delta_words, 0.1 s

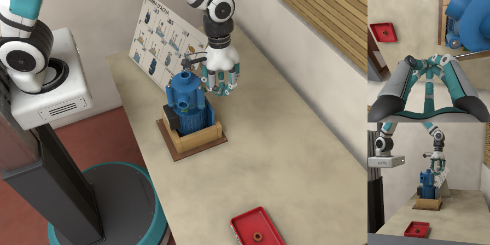R 57 696 663, 5 98 -20, 59 14 80, 8, tips 0 -11 144, 13 -9 145, 7 12 144, -4 10 144, -11 -2 144. Base. Camera 973, -6 78 62, 100 8 0

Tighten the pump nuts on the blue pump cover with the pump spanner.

R right 2 away 1 ccw 2 tipleft 1 close 4t500516489i476512481m486479482r513479482l524506481 B500500500
